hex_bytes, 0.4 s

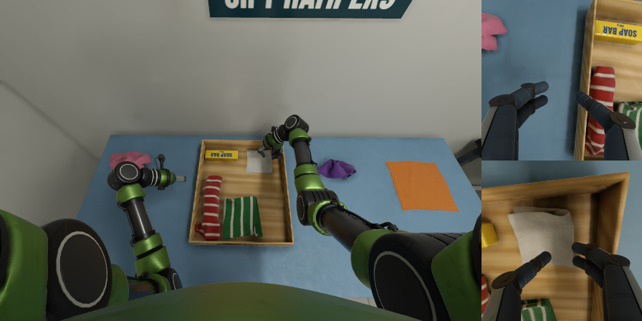R 138 845 510, -5 100 0, 100 5 0, 30, tips 0 -24 146, 12 23 147, -12 23 147. L -276 757 340, 2 93 37, 100 -2 -1, 40, tips 0 29 146, 12 -28 147, -12 -28 147. Base. Head 0 60. Camera 929, 0 87 49, 100 0 0

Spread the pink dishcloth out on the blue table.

7BB7D163479F8047FFC0A80080080080080F801800800800800800800800800800AFD800800800800800800800800800800800800800800
